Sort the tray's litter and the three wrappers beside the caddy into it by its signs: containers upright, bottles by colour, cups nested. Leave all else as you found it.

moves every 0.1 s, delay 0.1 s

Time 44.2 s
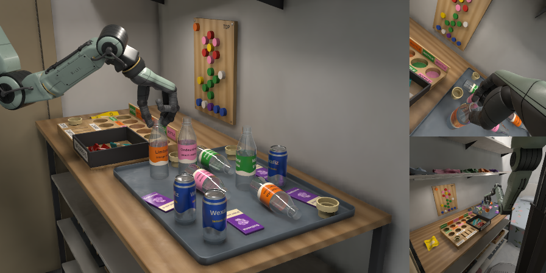C518 R468586555501600500587499550021t519532649i531572650m508573649r487549580e369564558

R500492500t500504500i500500499m500499500
R499483502t501509498i500499499m500498499r500500498
R497474511500501500500t501507499i500500499m500498500r500500496
R494470523
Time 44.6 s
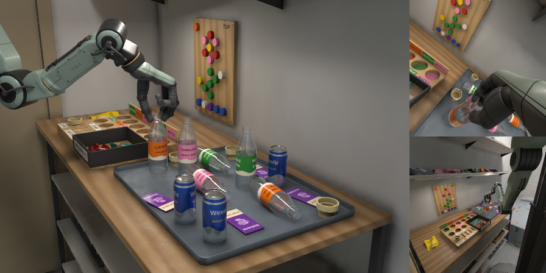C518 R467578558501600500587499549019t519535648i531572650m508573650r487549577e370564559

R491473535500500501500t501505499i499497499m500497499r500500496
R489478543500500502500t501506499i499496499r500500497
R488483547t501507498m500496498r500500497
R488487549t500508498i499495499r500501497
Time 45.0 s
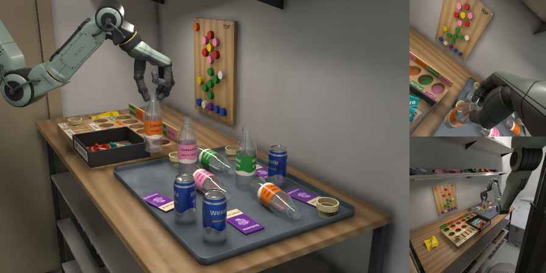C518 R462568577499600500587501549018t520535648i531572650m508572649r487549573e371564565

R488491550501500501500t501509498r500501497
R487494550r500501497
R487497550r500501497
R488499550r500501497
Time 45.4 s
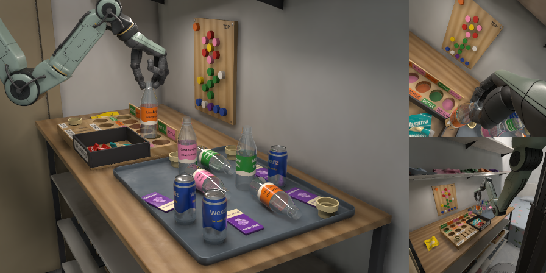C518 R457566597499600500587501548017t520536648i531572650m508572649r487550570e369565575

R488501550
R488503551
R488504551
R488506550501499499500
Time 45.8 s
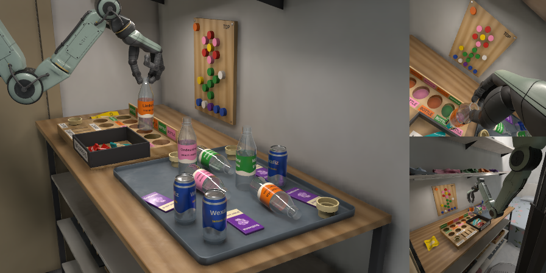C518 R451567620499600500587501549017t520536648i531572650m508572649r487551568e366566584

R489510548
R489514545500499499500
R491514535
R494513523
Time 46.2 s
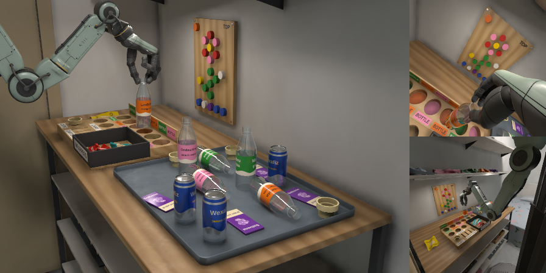C518 R446573640500600500587500550017t520536648i531572650m508572649r487551568e361567590

R497508511
Rt500505499i500497499m500497499r500501499
Rr500501500
hold
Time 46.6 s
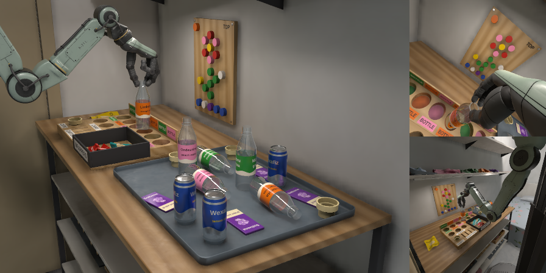C518 R446575642500600500587500550018t520535649i531571650m508572649r487551567e360568591

Ri499497499
R500501501499500499500
R500503502498500498500
R500505502
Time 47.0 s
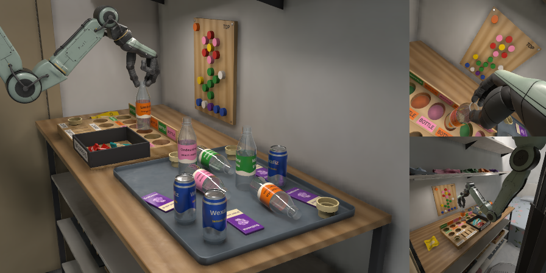C518 R446575642501600499587499550018t520535649i531571650m509572649r487552568e359568591

R500506501499500499500
R500506500
R500507500
R500509500
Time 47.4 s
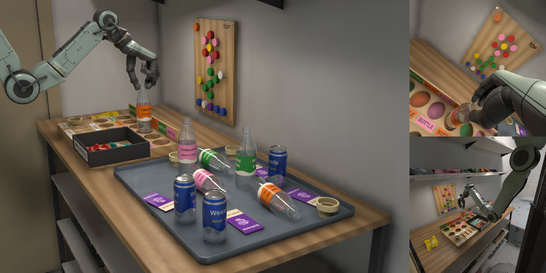C518 R446578642502600498587499550018t520535649i530571650m509572649r487552568e358568590

R500512500
R500514500
R500514500
R500508500
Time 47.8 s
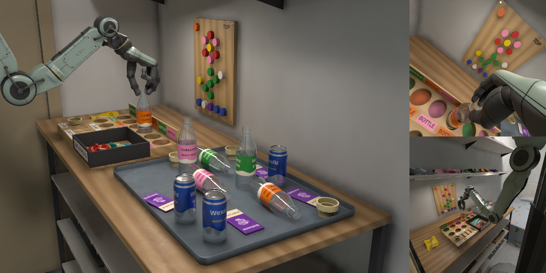C518 R446584642502600498587499550018t520535649i531571650m509572649r487552568e355570589

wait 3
Rt500503499i500499499m500499499
R500500500t501500500i500499500m500499500
R500499500t500499500i500501500m500501500
Rm500501500
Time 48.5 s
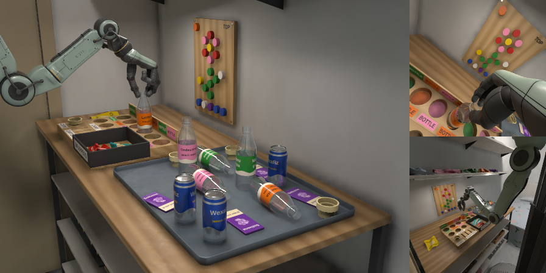C518 R446585642502600498587499550019t520534649i531572650m509572649r487552568e355570589

R500499500t500499500i500501500m500502500
Rt500499500i500502500m500502500
Rt500495500i500506500m500505500r500500501
Rt500493500i500511500m500510500r500498505
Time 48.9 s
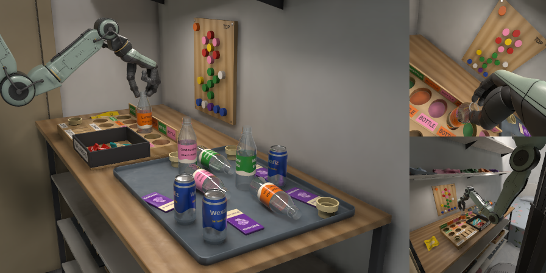C518 R446584642502600498587499550023t520533649i531574650m509575649r487552568e355570589

Rt500492500i500512500m500511500r500497508
R500496500t500495500r500497508
R500489500t500499500r500499506
R502481497500501500500r500500504
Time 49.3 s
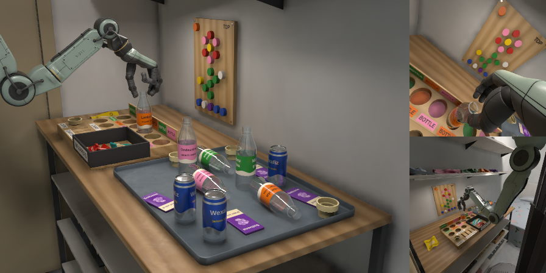C518 R446582642502600498587499550043t520525649i531586650m509586649r487548577e356569589

R508472490500502500500t500499500i500502500m500503500
R515471479500504500500
R523477468500507500500r500500501
R527485461500508500500
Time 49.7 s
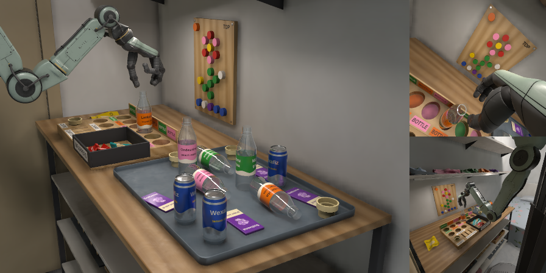C518 R453571633503600498590498544045t520524649i531588650m509589649r487549579e364566590

R529490458501509500500
R530494457501509500500
R530495457500509499500
R529497457500509499500
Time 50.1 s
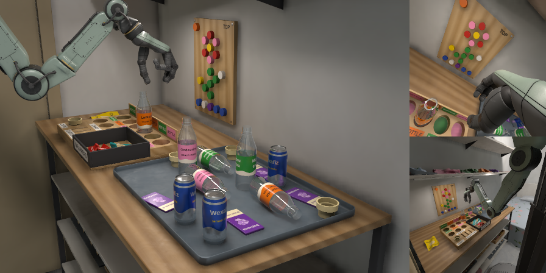C518 R464568617502600499594498533046t520524649i531588650m509589649r487549580e371563584

R529497457501509498500
R529498457501508498500
R529498457501508498500
R529499457501509497500
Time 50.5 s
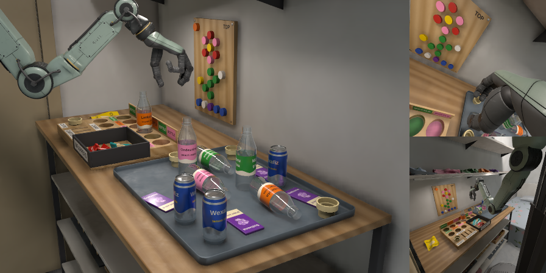C518 R477567598504600501598496520046t520524649i531588650m509589649r487549580e378560578

R528500457501509496500
R528501457501509496500
R529501457501509496500
R529502457501508496500
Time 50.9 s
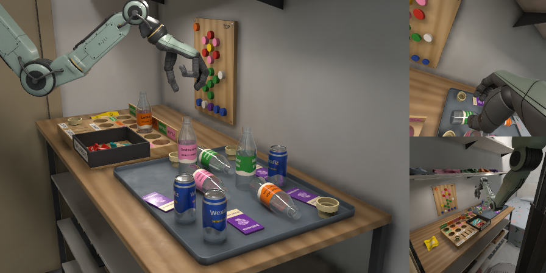C518 R492567576509600502599491505046t520524649i531588650m509589649r487549580e384557570

R530503458501508496500
R531504459500509496500
R533504460500509496500
R534505462500509497500
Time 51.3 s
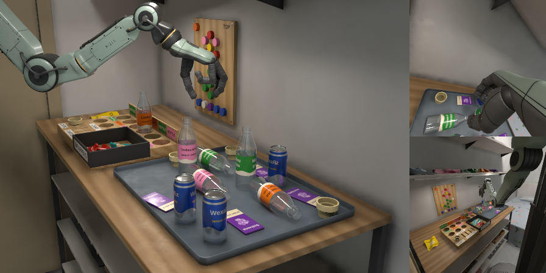C518 R505568560513599503599487494046t520524649i531588650m509589649r487549580e390551564

R535507464499509498500
R535509467498509498500
R533510471498508499500
R529511474498507499500
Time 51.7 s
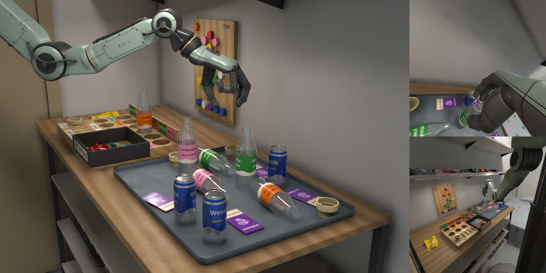C518 R522573542514599500597486480046t520524649i531588650m509589649r487549580e401540559

R523511479498506499500
R517512485498504500500
R509507493
hold
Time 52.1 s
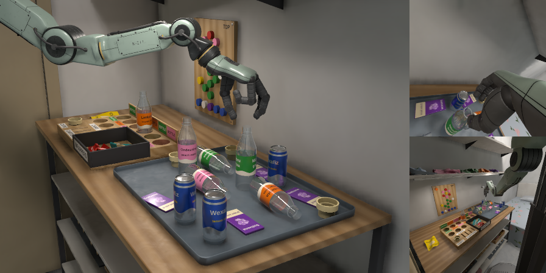C518 R530577534514599497596486474046t520524649i531588650m509589649r487549580e407531556

R500501502
hold
R500500501
R500501501
